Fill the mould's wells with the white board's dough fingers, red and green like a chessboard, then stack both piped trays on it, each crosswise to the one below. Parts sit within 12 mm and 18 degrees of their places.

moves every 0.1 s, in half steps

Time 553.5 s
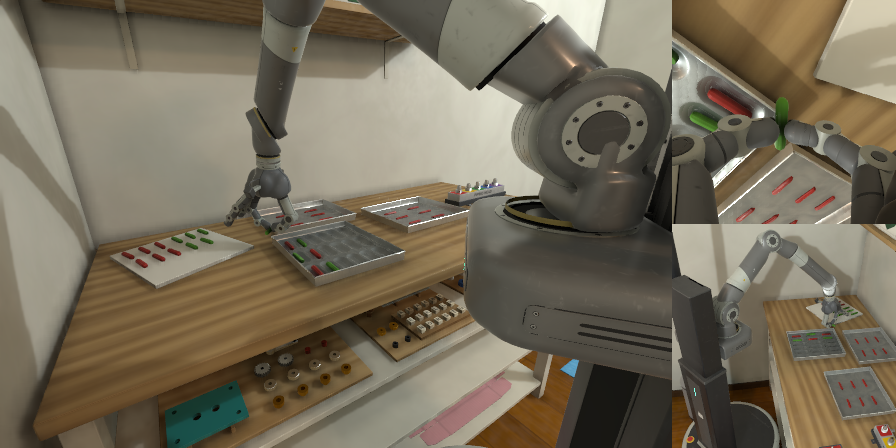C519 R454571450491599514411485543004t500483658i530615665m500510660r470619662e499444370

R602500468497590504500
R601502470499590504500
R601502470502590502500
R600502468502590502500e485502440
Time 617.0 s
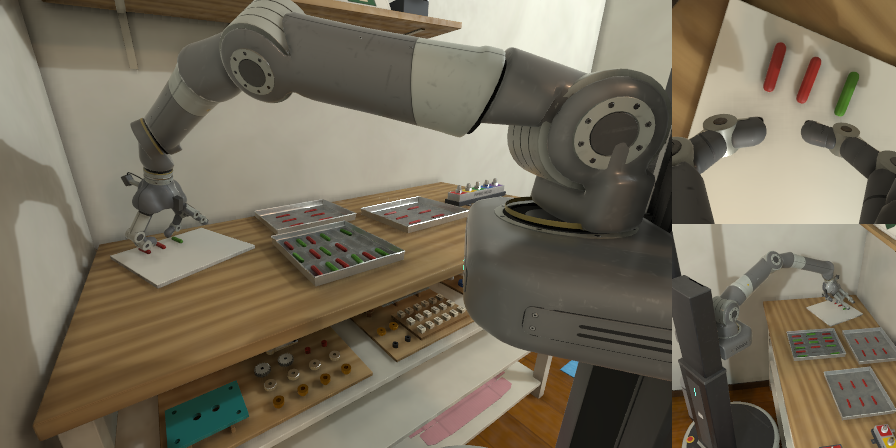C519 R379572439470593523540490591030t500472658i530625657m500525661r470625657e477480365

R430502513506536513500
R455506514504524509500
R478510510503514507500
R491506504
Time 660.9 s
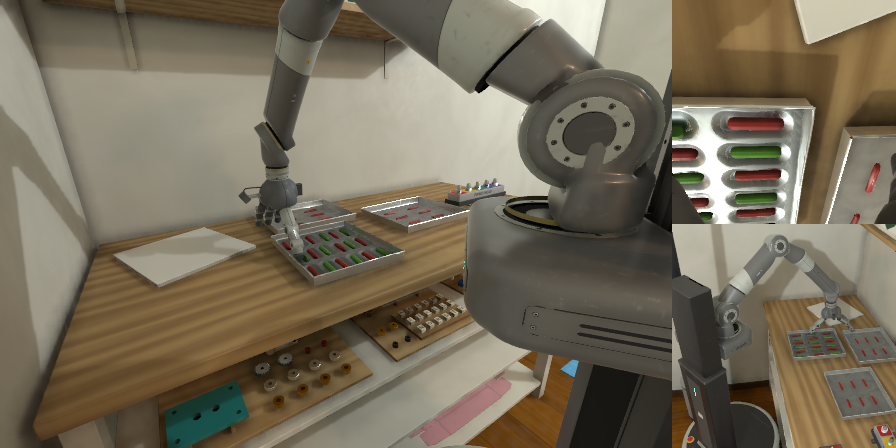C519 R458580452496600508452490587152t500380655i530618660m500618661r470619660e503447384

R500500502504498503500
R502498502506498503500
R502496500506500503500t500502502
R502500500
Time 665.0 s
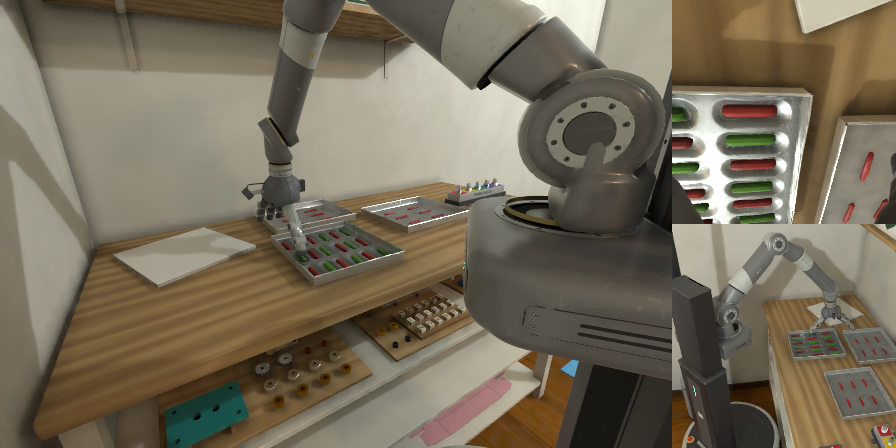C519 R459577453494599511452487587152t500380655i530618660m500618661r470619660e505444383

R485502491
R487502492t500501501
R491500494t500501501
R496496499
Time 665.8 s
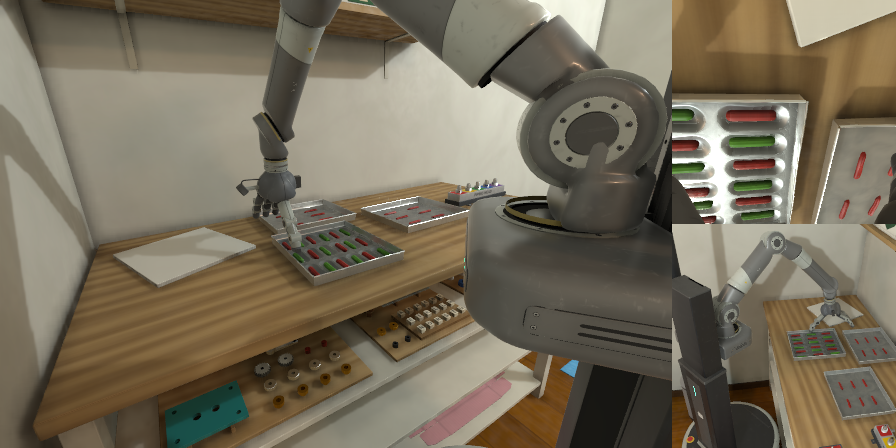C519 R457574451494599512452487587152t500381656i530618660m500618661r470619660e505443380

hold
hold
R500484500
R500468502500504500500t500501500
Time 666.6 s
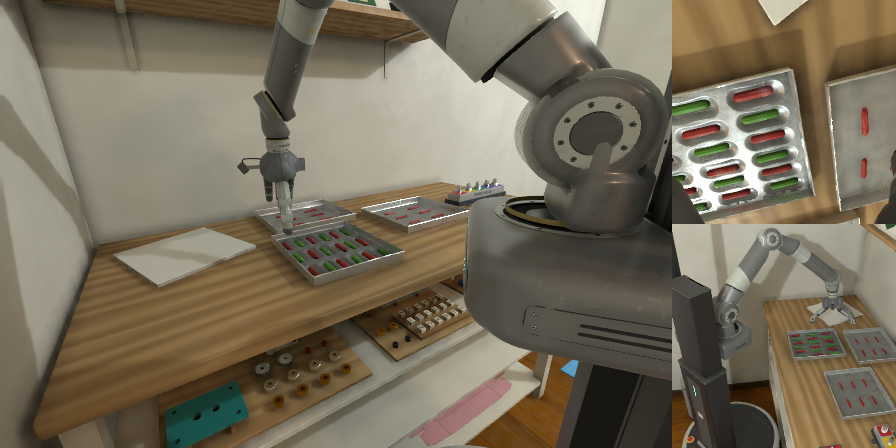C519 R462561454498599510484490598152t500381656i530618660m500618661r470619660e507439376

R540474524492590499500e478514488
R544484525490596500500e482518501
R546490527491598502500
R546496525493596505500
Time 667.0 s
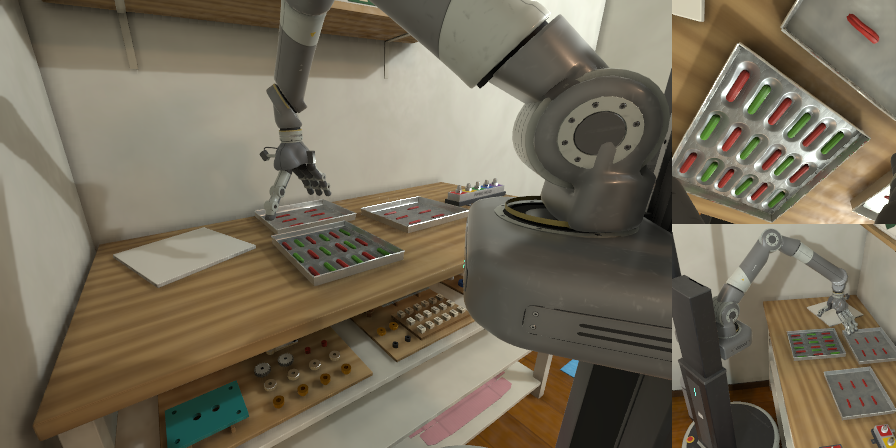C519 R470558459502600504547496588152t500381656i530618660m500618661r470619660e503443376

R539498522493584505500
R532500516495564503500
R517500509498534502500
R506500501500510500500
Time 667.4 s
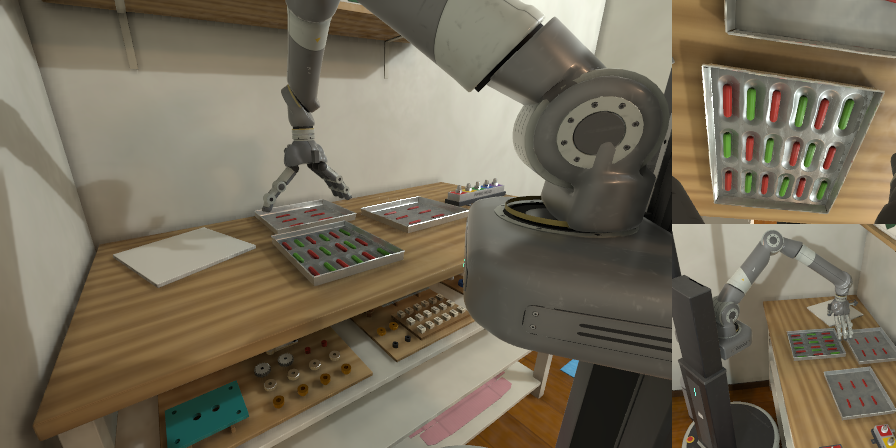C519 R477558462500600500583500556152t500381656i530618660m500618661r470619660e502445377

hold
hold
hold
Rt500503503i500496503m500497502r500496503
Rt500512511i500487510m500488509r500487510
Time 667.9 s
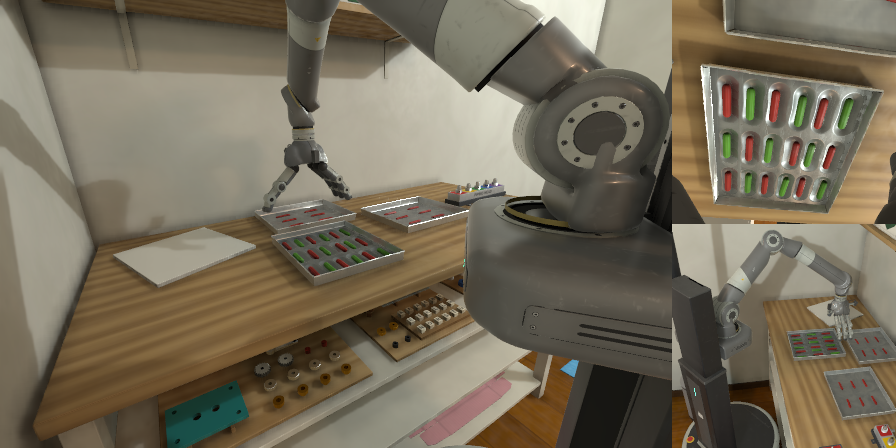C519 R477558462500600500583500556152t500382657i530617662m500616662r470617661e501445377

Rt500521516i500480514m500481513r500479514
Rt500524517i500479514m500480513r500479514
Ri500483510m500483510r500483510
Ri500490505
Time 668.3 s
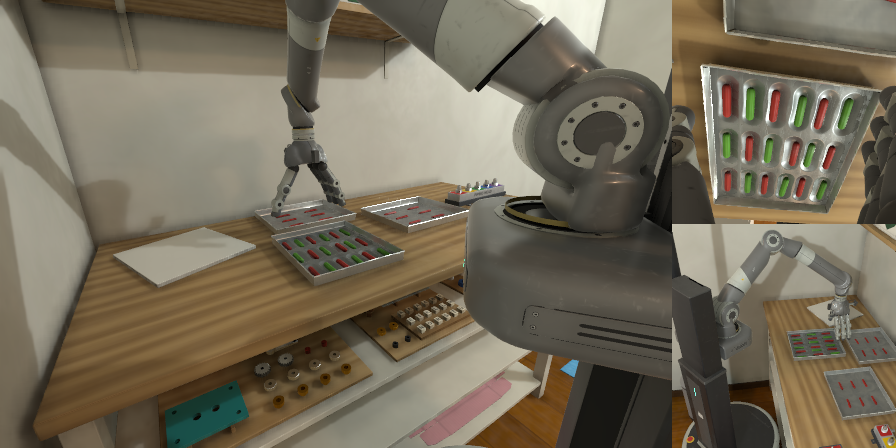C519 R477558462500600500583500556152t500403673i530596676m500596675r470596676e501445377

Rr500495502
hold
B499500500
B491500500
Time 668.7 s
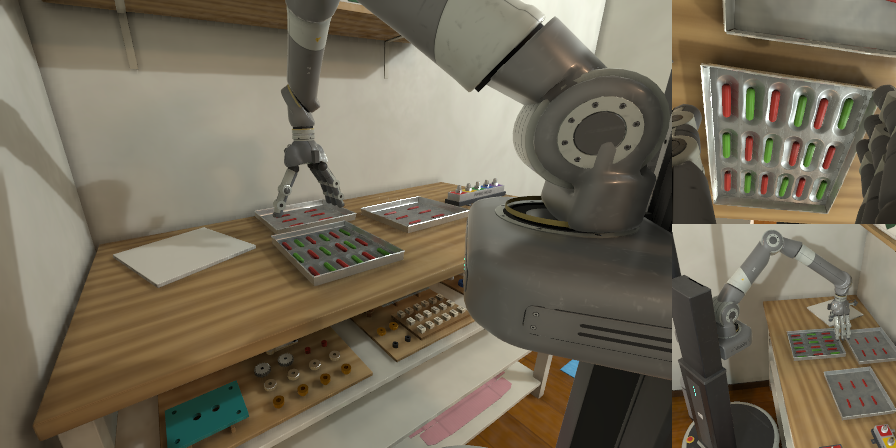C519 R477558462500600500583500556152t500407676i530591678m500591678r470590678e502445377

R500500500 B477500500
B468500500
B471500500
B484500500
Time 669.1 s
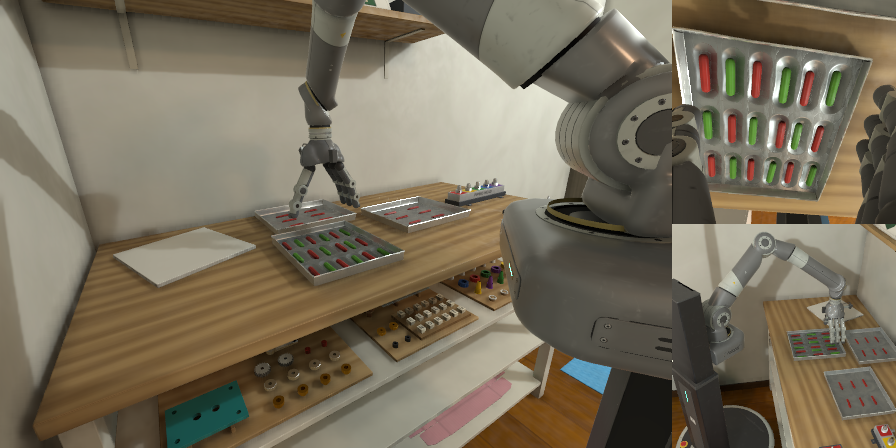C519 R488557458500600500583500556152t500408676i530591678m500591678r470591678e512445373

hold
hold
hold
hold
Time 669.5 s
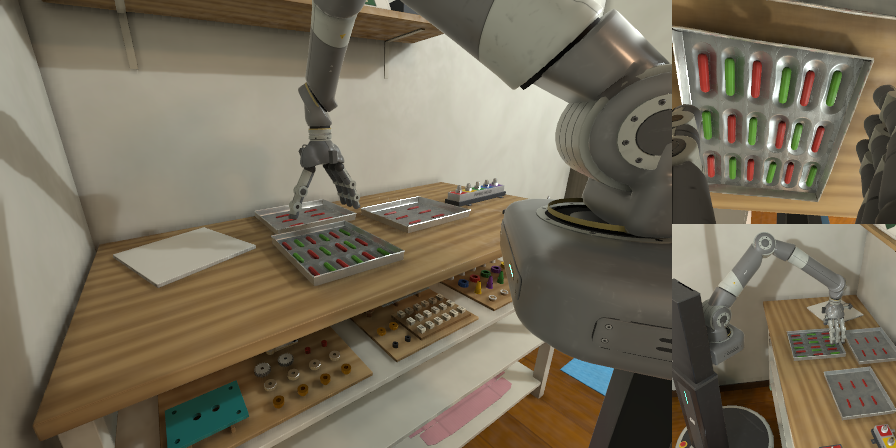C519 R488558457500600500583500556152t500408676i530591678m500591678r470591678e513445372

hold
hold
Rt500506500i500493500m500493500r500493500
R500500502500502500500t500512500i500488500m500488500r500488500
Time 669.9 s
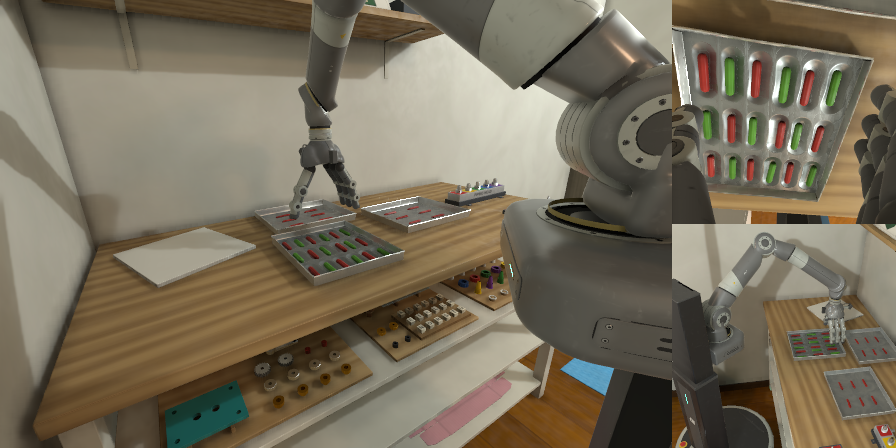C519 R488558457500600500583500556152t500409676i530588678m500588678r470588678e513445372

R499502504500506500500i500489500m500489500r500488500
R499502506500510500500t500509499i500489499m500489499r500489499
R499502508500516500500t500507500i500489500m500489500r500489500
R498504510500520500500t500507500i500489500m500489500r500488500
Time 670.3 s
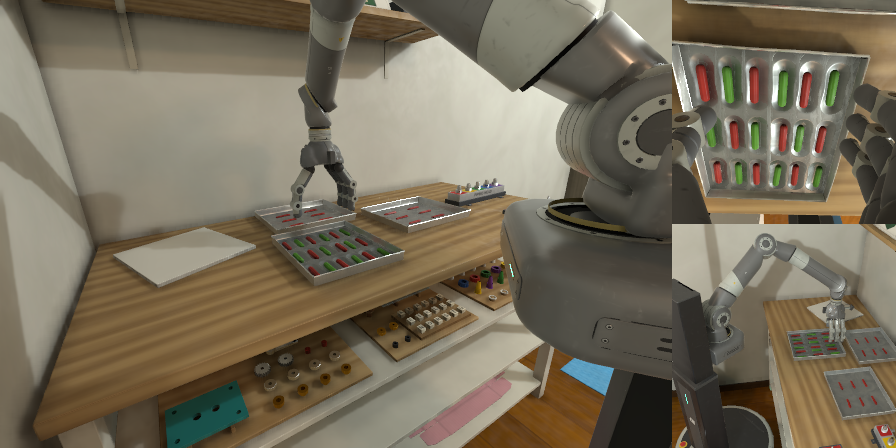C519 R488558459500600500587500549127t500422676i530572678m500572678r470572678e512446373

R498506512500520500500t500507499i500488500m500488500r500488500
R499506514500522500500t500507499i500489500m500489500r500488500
R497504514500522500500t500508499i500488500m500488500r500488500
R498504512500522500500t500509500i500488500m500488500r500488500
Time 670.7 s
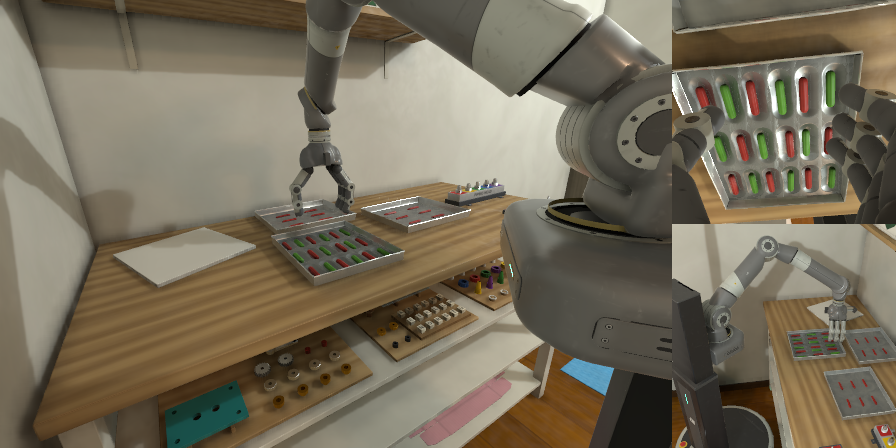C519 R488560462500600500594500534105t500430676i530558678m500558678r470557678e510450375

R498506512500522500500t500510500i500488500m500488500r500488500
R498504512502522500500t500510500i500488500m500488500r500488500
R498504512500522500500t500511500i500488500m500488500r500488500
R498506512500522500500t500511500i500488500m500488500r500488500
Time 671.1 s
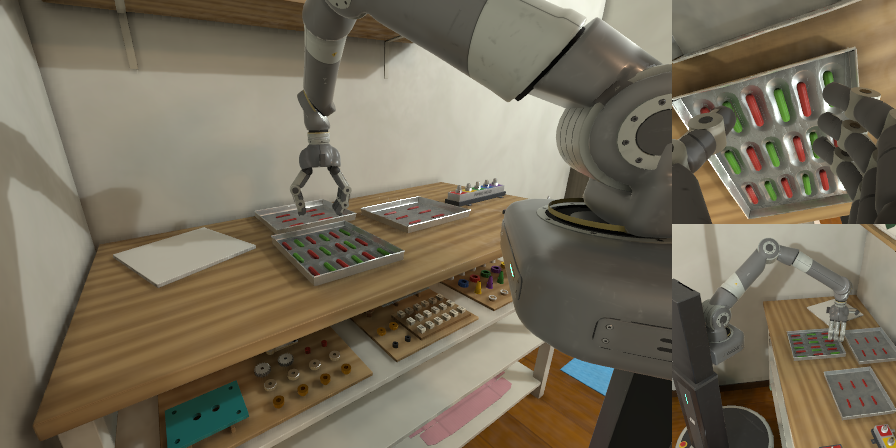C519 R487561464500600500599500515076t500443676i530542678m500542678r470541678e508453376

R497506514500522500500t500511500i500488500m500488500r500488500
R499504514500522500500t500512500i500488500m500488500r500488500
R500504512500524500500t500512500i500488500m500488500r500488500
R498506512502524500500t500512500i500494500m500495500r500495500
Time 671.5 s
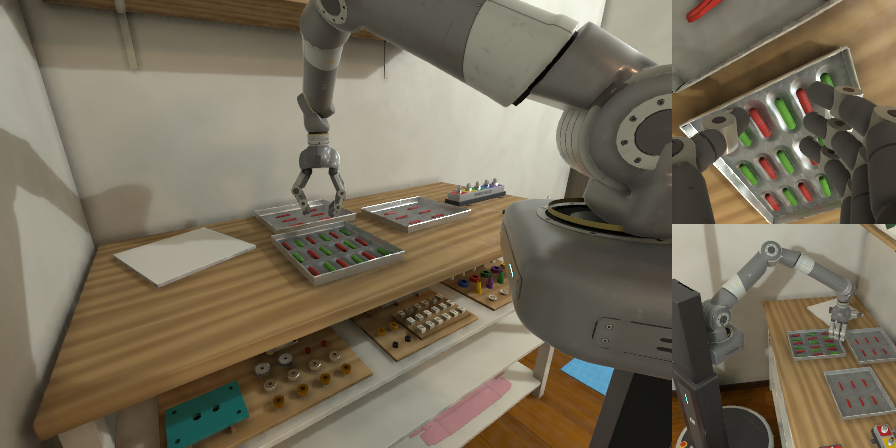C519 R487562467500600500600500500051t500454676i530529678m500529678r470528678e506456377

R498506512502522500500t500512500i500494500m500494500r500495500
R497504514500522500500t500512500i500496500m500496500r500497500
R497504514500522500500t500513500r500497500
R498506512500522500500t500503499i500498499m500498499
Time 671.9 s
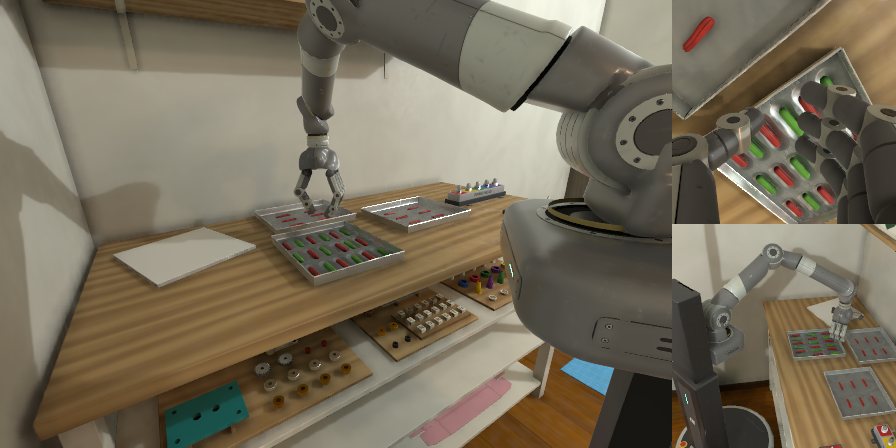C519 R486563470500600500598500480030t500470676i530523678m500523678r470523678e504460379

R498506512500522500500t500511496i500493498m500493498r500493498
R497504514500522500500t500503500i500499500m500499500r500499500
R497506514500522502500t500510498i500496499m500496499r500496499
R496504511500522502500t500499502i500503501m500503501r500503501
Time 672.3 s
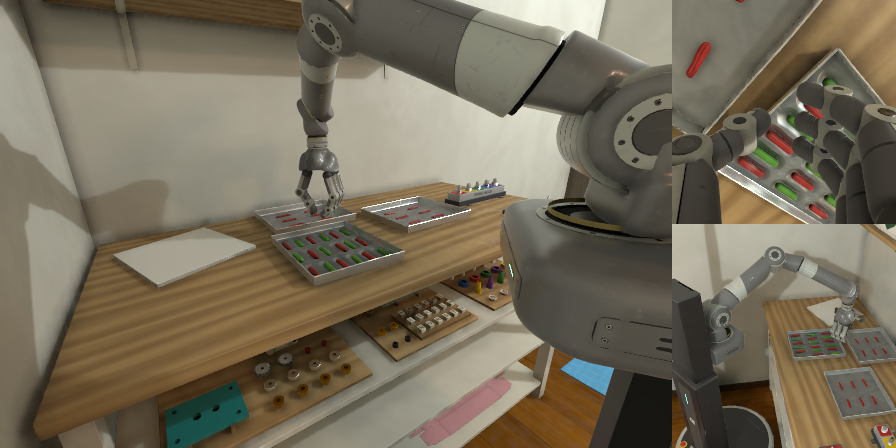C519 R485564473500600500593500464020t500477674i530519677m500520677r470520677e503464381

R498504512500522500500t500502500i500499500m500499500r500499500
R500506512502522500500t500498502i500503501m500503501r500503501
R497506514502522500500t500499501
R498506512500522500500
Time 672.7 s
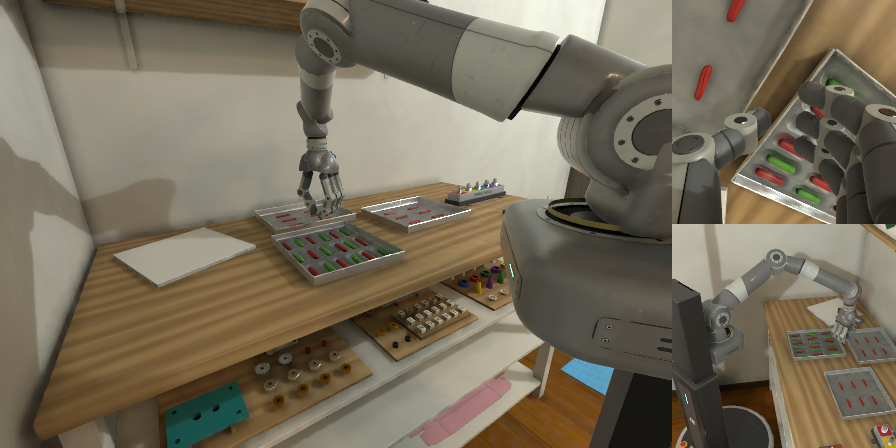C519 R485565475500600500587500450023t500475676i530521678m500522678r470522678e502467382

R498506512500522500500r500501500
R497504514500522500500
R497504514500522500500
R497506514500522500500
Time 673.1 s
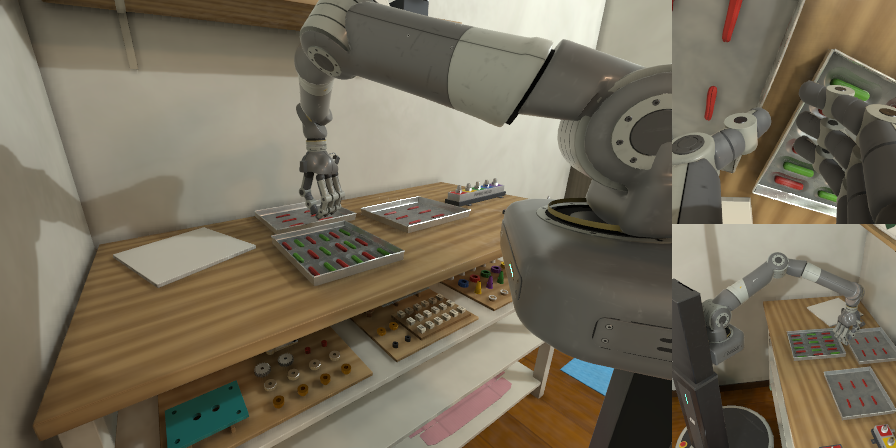C519 R484567479500600500576500434024t500475676i530522678m500522678r470522678e501471385

R498506512500522500500
R498504512500522500500
R497504514500522500500
R499506514500522500500
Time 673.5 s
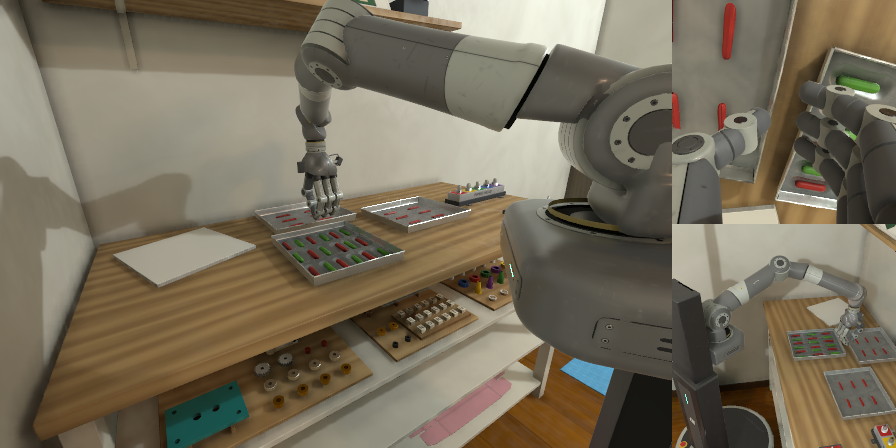C519 R484568482500600500563499423024t500475676i530522678m500522678r470522678e501475387

R498506512502522500500
R496504509502520500500
R497502507500516500500
R499502508500512500500
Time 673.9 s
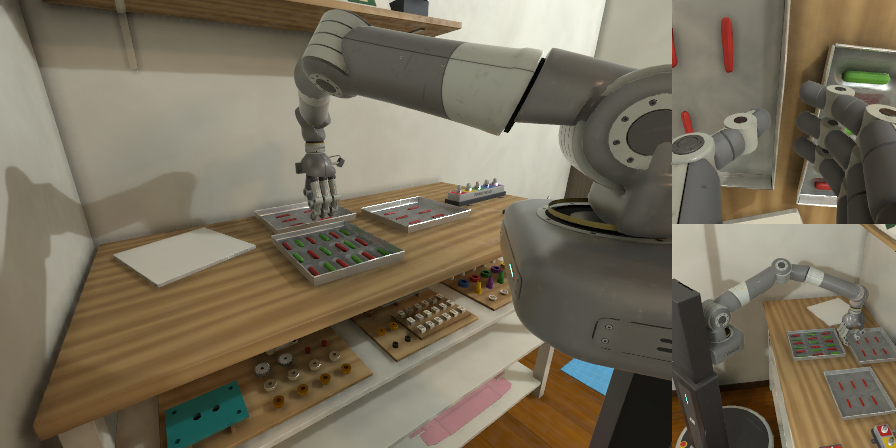C519 R483569484500600500552500414024t500475676i530522678m500522678r470522678e501478389

R501502506500508500500
hold
hold
R500516500500500502500t500505500i500496500m500496500r500496500
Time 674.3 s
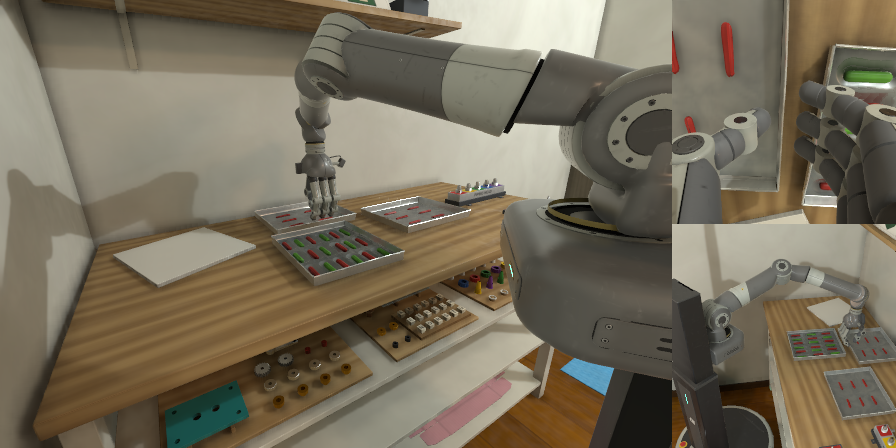C519 R483569484500600500549500413024t500475676i530522678m500522678r470522678e501479389

R500532500i500495500m500495500r500495500
R500538500t500505500i500495500m500495500r500495500
R500532500t500505500i500495500m500495500r500495500
R500522500t500505500i500495500m500495500r500495500
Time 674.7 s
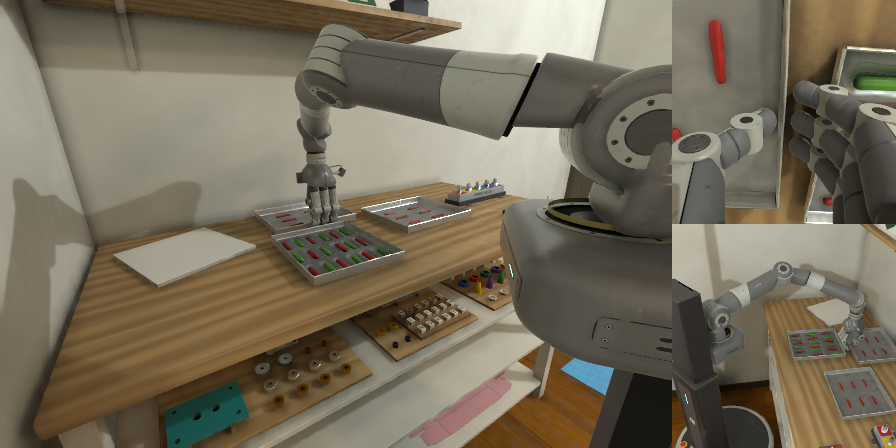C519 R483577484500600500549500413012t500481676i530516678m500516678r470516678e501483390

R500516500t500505500i500495500m500495500r500495500
Rt500505500i500495500m500495500r500495500
R500506500t500505500i500495500m500495500r500495500
Rt500505500i500495500m500495500r500495500
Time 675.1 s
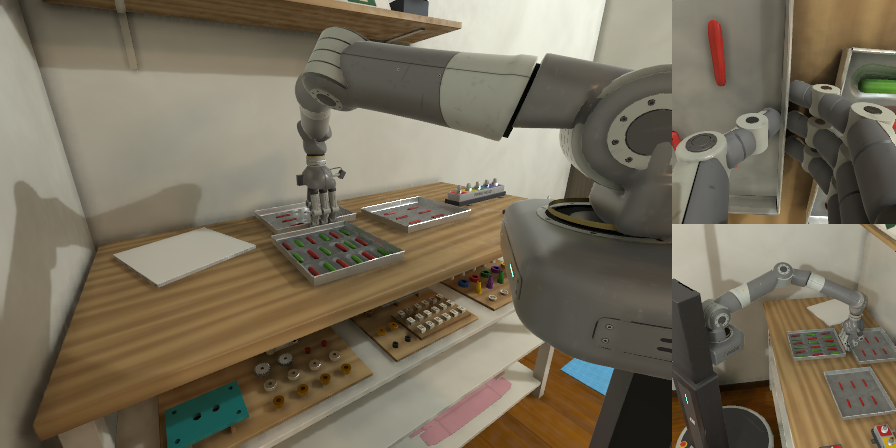C519 R483578485499600500549500413001t500486676i530510678m500510678r470510678e500483391

Rt500503498i500499499m500499499r500499499
Rt500514493i500494496m500494496r500494496
Rt500524487i500488494m500488494r500488494
Rt500528484i500485493m500485493r500485493
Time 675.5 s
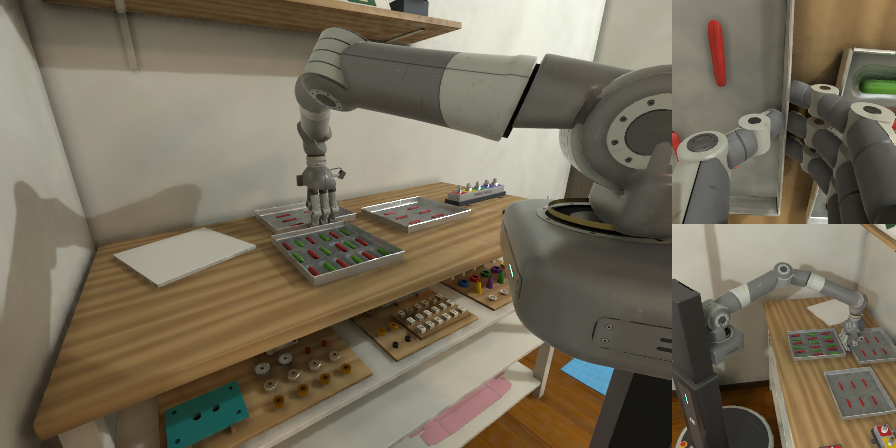C519 R483578485499600500549501413000t500489675i530509677m500509677r470509677e500484391

R500502498502500500500
R501498496509500506500r500485493
R503496494517500509500e480478454
R503490494522500512500
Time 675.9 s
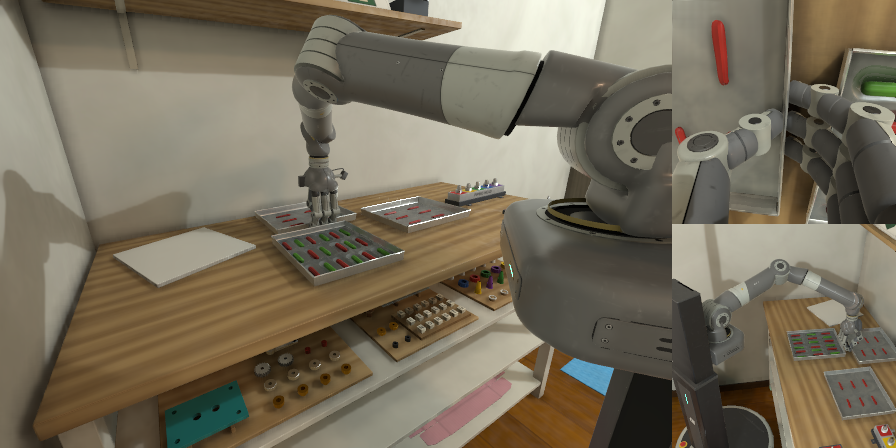C519 R483578484494599509549510414000t500489674i530509677m500509677r470509677e498481385

R501486496524500513500
R503480496524500513500
R503476496520500512500
R503470496517500509500
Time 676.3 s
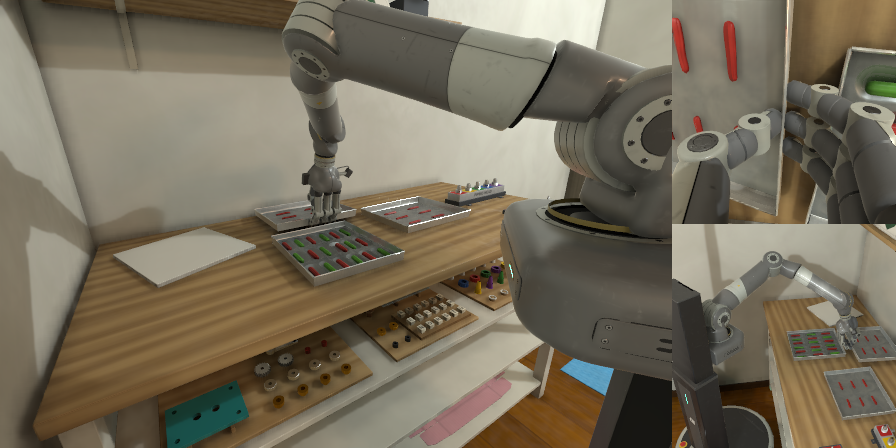C519 R483574484485596524547528417000t500488675i530509677m500509677r470508677e496473375

R502466498513500507500
R500466498
R500470500
R498480500
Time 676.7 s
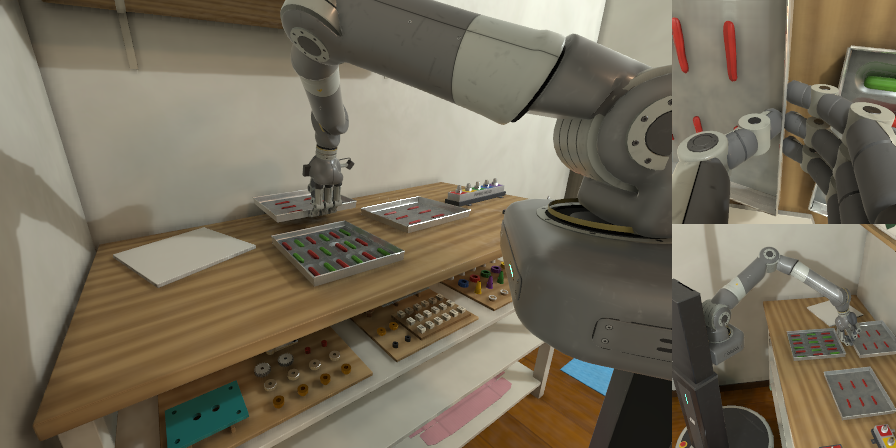C519 R483567484483595528547533418000t500488675i530509677m500509677r470508677e497468371

R498488500
R500492500502500500500
hold
hold
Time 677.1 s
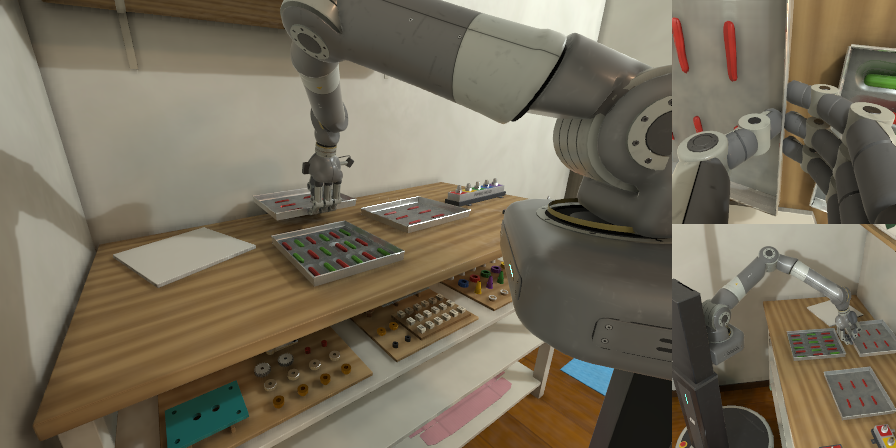C519 R483566484483594528547533418000t500488675i530509677m500509677r470508677e497467371

R500500500
hold
R503500496
R504498491500500500500
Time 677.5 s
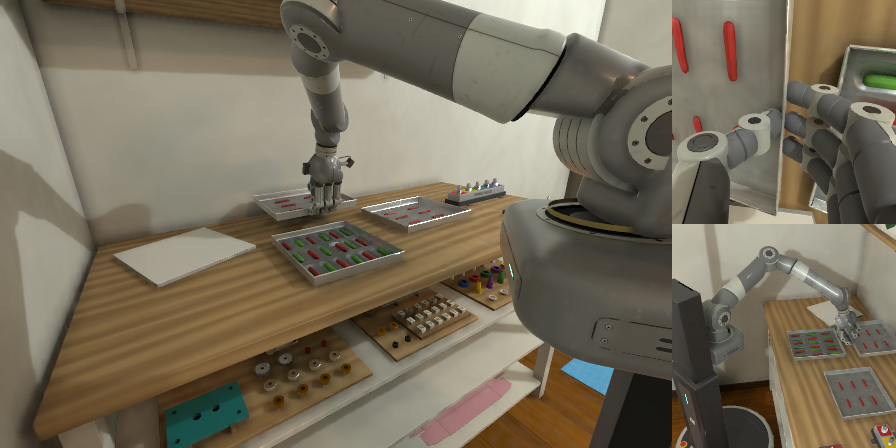C519 R484566483483595528547533418000t500488675i530509677m500509677r470508677e497467371

R508498477
R514498460498502500500
R520498439
R527498424
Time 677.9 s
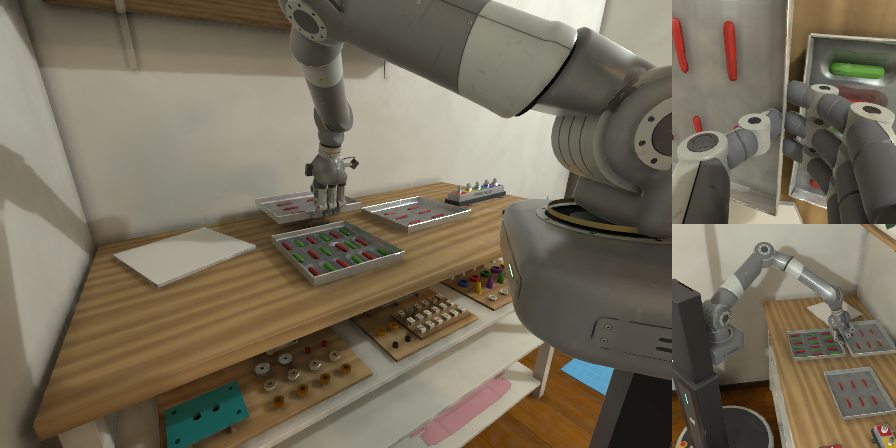C519 R487566473484595527546531417000t500488675i530509677m500509677r470508677e497463365

R530500414
R531500410
R530500408
R530498408
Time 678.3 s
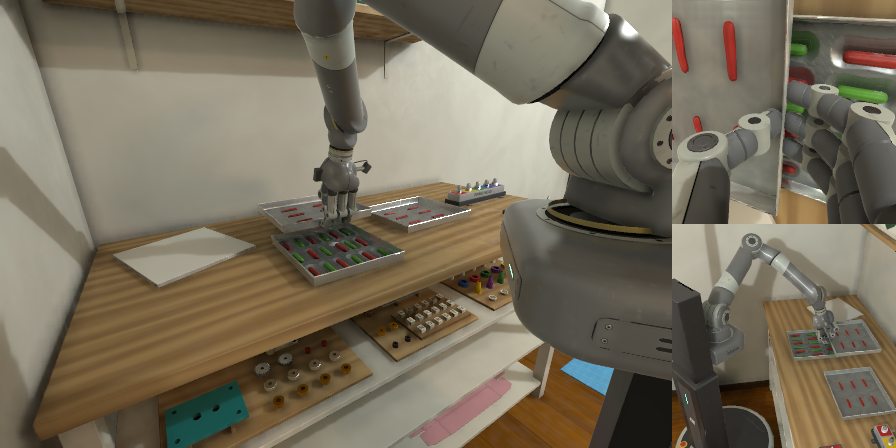C519 R494566453484595527546532417000t500488675i530509677m500509677r470508677e499453350

R531498410500500498500e514472427
R531500410e518474428
R529500410
R531498410
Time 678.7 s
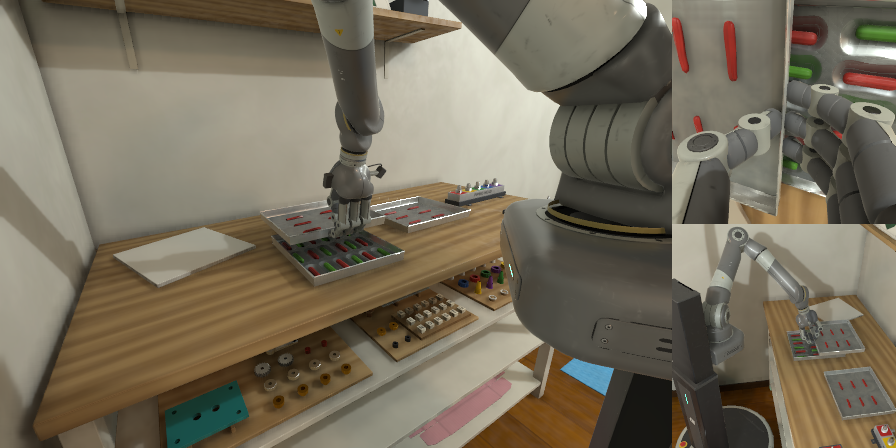C519 R501566433484595528546532417000t500488675i530509677m500509677r470508677e504446334

R531500410500502500500t500528484r500487495
R529500414
R527502424
R522504437
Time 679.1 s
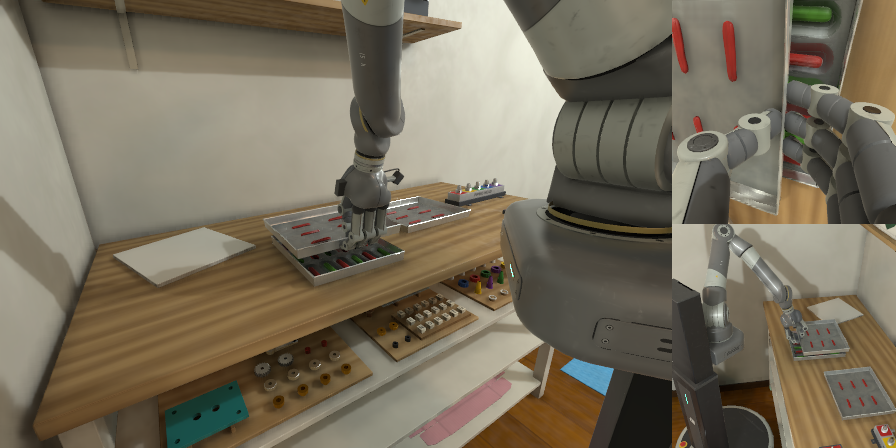C519 R506566417484595528546532417000t500488675i530509677m500509677r470509677e512441319

R514508456
R509512475
R504516491496500497500
R498516500489500494500
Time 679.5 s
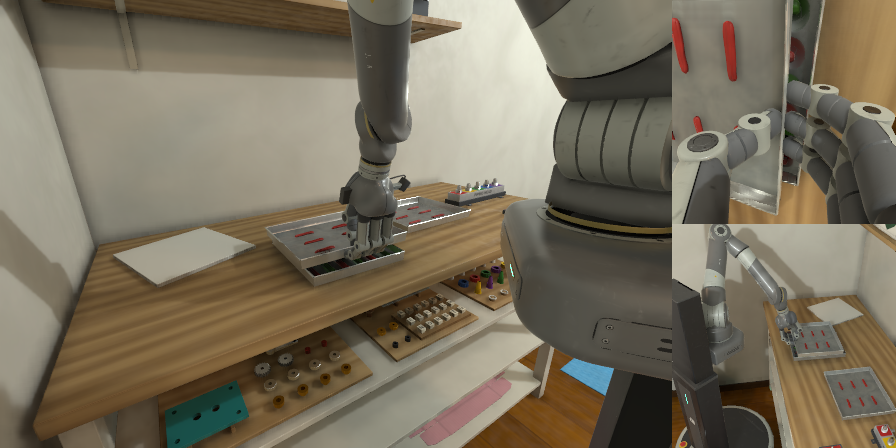C519 R509569410486596526546529416000t500488675i530509677m500509677r470509677e513440315

R495516503481500490500
R497512504476500487500
R499508504476500487500
R499506504480500488500
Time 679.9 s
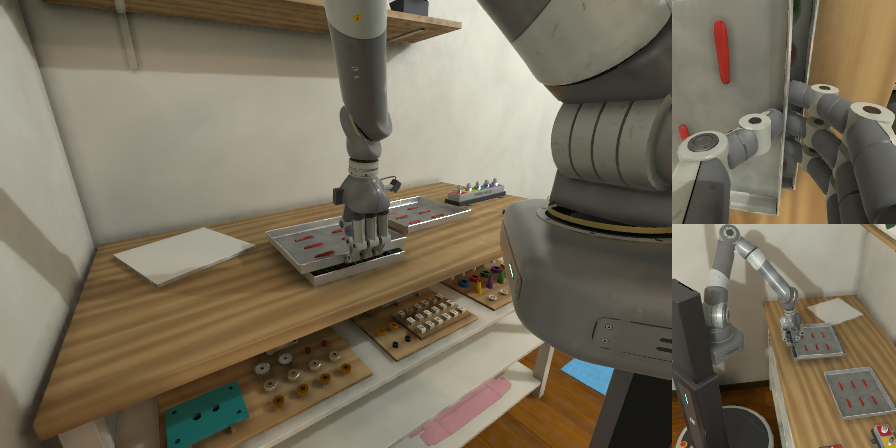C519 R508572410495599509548510413000t500489675i530509677m500509677r470509677e508443324

R500504502487500493500
Rr500486494
hold
hold
Rt500514493i500492497m500493497r500493497
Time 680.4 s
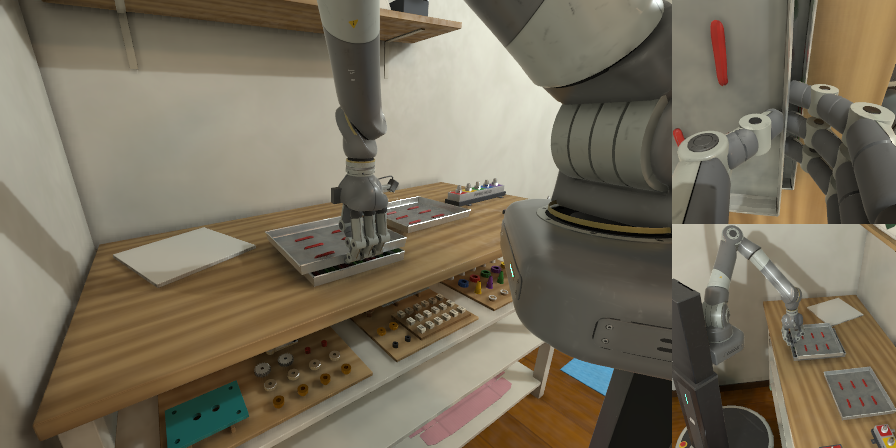C519 R508572410497600505548506412000t500489675i530509677m500509677r470509677e506445327

R500500500t500501500i500499500m500499500r500499500
R500498500t500499500i500501500m500501500r500501500
Rt500498500i500503500m500503500r500503500
R500496500t500497499i500504499m500504499r500504499
R500494500t500492500i500509500m500509500r500509500
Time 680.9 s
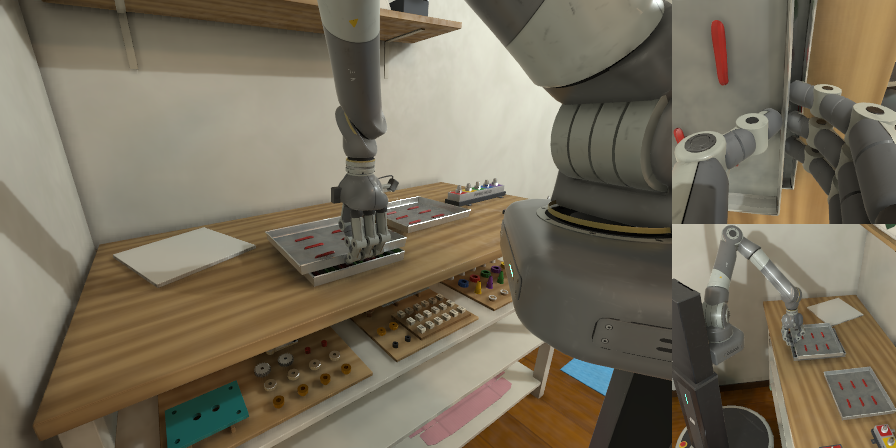C519 R508571410497600505548506412003t500486675i530512677m500512677r470512677e506444327

R500490500t500489501i500510501m500510501r500510501
R500484500t500492501i500508501r500508501
R500474500
R502466500t500498500m500502500r500502500
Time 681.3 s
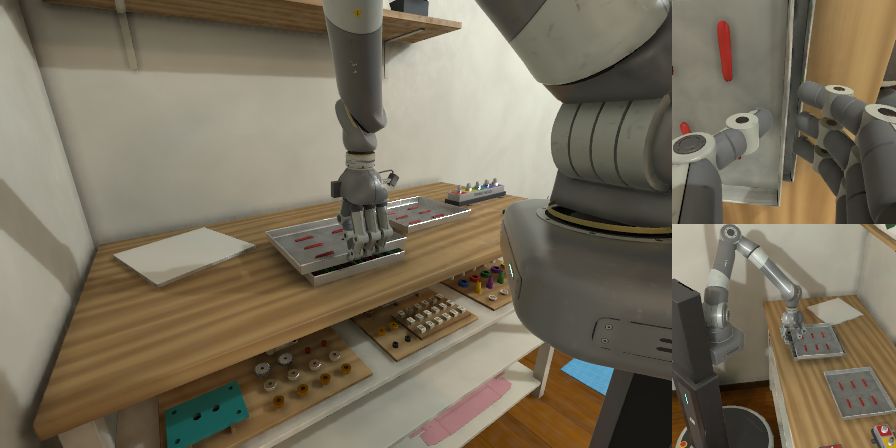C519 R508568410497600505548506412021t500477676i530521678m500521678r470521678e508443325

R505464505i500501500
R510468510
R524478525498500498500
R542488545
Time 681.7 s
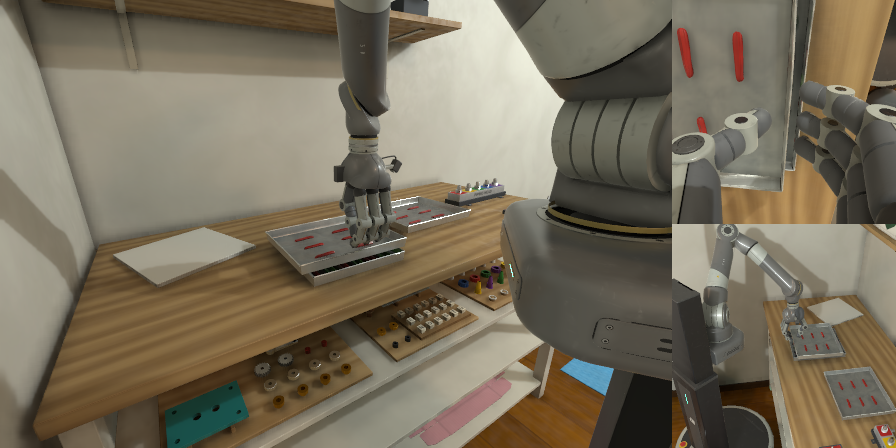C519 R510561412497600505548506413023t500476676i530522678m500522678r470522678e511439326

R565496567498500500500
R582500583498498500500
R591500590
R593500591498500498500
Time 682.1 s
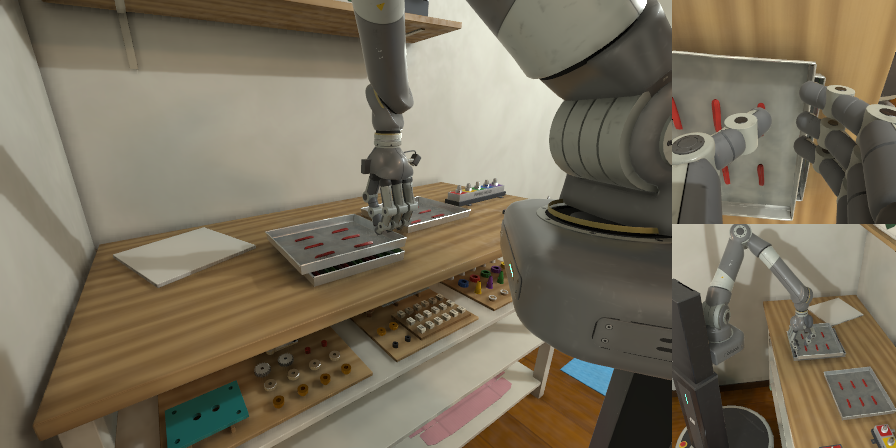C519 R528561430497600503549504413023t500476676i530522678m500522678r470522678e512438347

R592498593498500498500
R590498592
R592500593500498498500
R596500595500498498500
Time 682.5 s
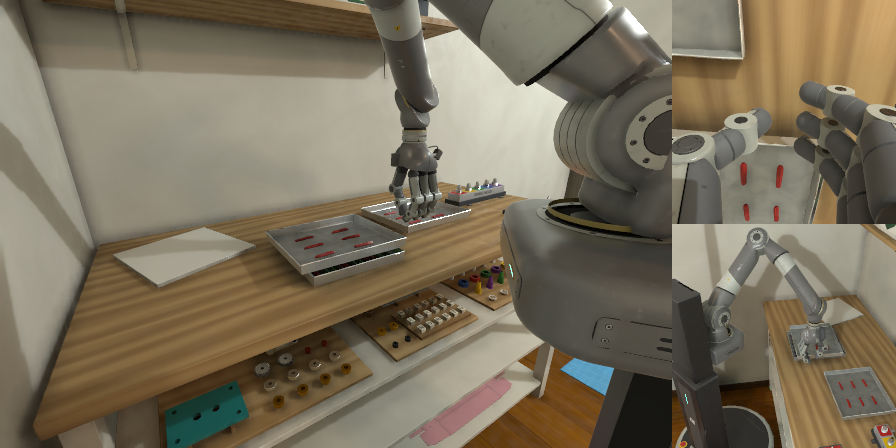C519 R548560450499600502550502413023t500476676i530522678m500522678r470522678e516441371

R598500598498500498500
R598500598
R591510590
R582520581500498500500
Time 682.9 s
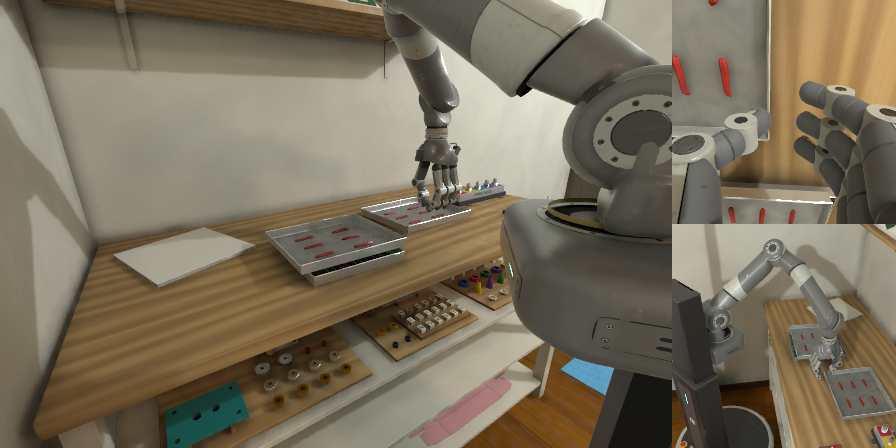C519 R569561471500600500550500413023t500476676i530522678m500522678r470522678e525448395

R563528563
R543530543
R522526523502500498500
R508520510
